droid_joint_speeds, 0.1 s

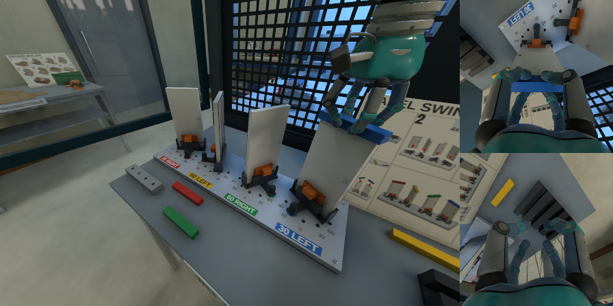R joints 42 75 -48 127 79 -88 -109, 345 -328 217, 0 0 -100, -98 21 0, 36, tips 0 -24 123, 25 0 123, 0 25 123, -25 0 123. L joints 86 11 -70 68 81 -87 -13, 474 -52 255, 5 -4 -100, -8 100 -4, 26, tips 0 19 122, 20 0 122, 0 -21 122, -22 0 122. Torso joints 570. Base. Head 25 37. Camera 155 37 375, 73 34 -60, 42 -91 0

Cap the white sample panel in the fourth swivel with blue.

[0.00, 0.00, 0.00, 0.00, 0.00, 0.00, 0.00, 0.71, 0.000, 0.000, 0.000, 0.000, 0.000, 0.000, 0.000, 0.000, 0.000, 0.000, 0.000, 0.000, 0.00, 0.01, 0.00, 0.01, 0.00, 0.00, 0.00, 0.91, 0.000, 0.000, 0.000, 0.000, 0.000, 0.000, 0.000, 0.000, 0.000, 0.000, 0.000, 0.000, 0.000, 0.000, 0.000, 0.00, 0.00, 0.00]
